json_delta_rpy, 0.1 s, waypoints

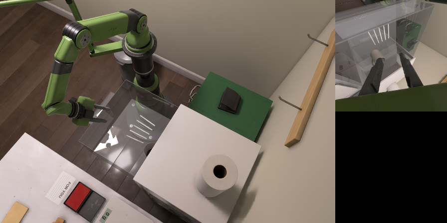R 326 -210 249, -2 66 -75, -72 51 47, 43. Camera 801 -51 1225, -40 9 -91, 24 97 -1

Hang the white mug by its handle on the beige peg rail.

{"arm": {"position": {"x": 52.6, "y": 51.5, "z": -34.1}, "rotation": {"roll": -1.6, "pitch": -12.2, "yaw": 6.7}, "grip": 0.36}}
